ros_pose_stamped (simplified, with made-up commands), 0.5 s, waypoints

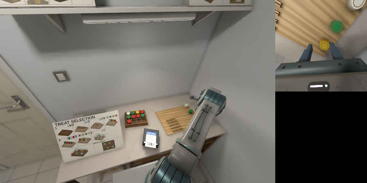R 465 -534 90, 0 0 -100, 65 -76 0, 50. Base. Head -14 40. Camera 6 129 856, 74 -19 -64, -24 -97 0
pose: {position: {x: 0.4654, y: -0.5336, z: 0.0904}, orientation: {x: 0.938, y: 0.347, z: -0.001, w: 0.002}}
gripper: {position: 0.0496}
base: {forward: 0.0000, left: 0.0000, turn_left: 0.000}
head: {pan: -0.245, tilt: 0.698}

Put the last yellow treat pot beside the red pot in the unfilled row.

pose: {position: {x: 0.4616, y: -0.5516, z: 0.0795}, orientation: {x: 0.941, y: 0.337, z: 0.000, w: 0.002}}
